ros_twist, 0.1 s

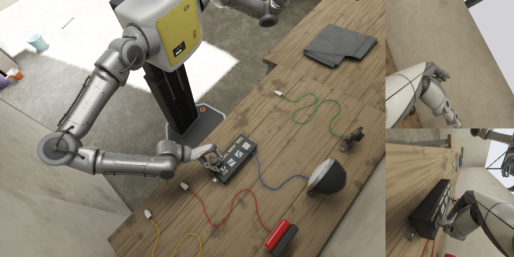R 510 -302 929, 80 -3 -59, 9 99 7, 5, tips 16 35 133, 17 65 135, 7 49 67, -11 47 60. L 578 232 1347, 63 -76 16, -78 -62 12, 104, tips 9 10 133, 25 -112 135, 6 -113 135, -11 -113 131. Camera 697 -497 1728, -43 29 -86, 77 62 -17

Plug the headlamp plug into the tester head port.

right_twist: {linear: {x: 0.001, y: -0.002, z: -0.020}, angular: {x: 0.00, y: 0.00, z: 0.00}}
right_gripper: {position: 0.000}
right_thumb: {thumb_x: 0.000, thumb_y: 0.000, thumb_z: 0.000}
right_index: {index_x: 0.000, index_y: 0.000, index_z: 0.000}
right_middle: {middle_x: 0.000, middle_y: 0.000, middle_z: 0.000}
right_ring: {ring_x: 0.000, ring_y: 0.000, ring_z: 0.000}
left_twist: {linear: {x: 0.000, y: 0.000, z: 0.000}, angular: {x: 0.00, y: 0.00, z: 0.00}}
left_gripper: {position: 0.104}
left_thumb: {thumb_x: 0.000, thumb_y: 0.000, thumb_z: 0.000}
left_index: {index_x: 0.000, index_y: 0.000, index_z: 0.000}
left_middle: {middle_x: 0.000, middle_y: 0.000, middle_z: 0.000}
left_ring: {ring_x: 0.000, ring_y: 0.000, ring_z: 0.000}
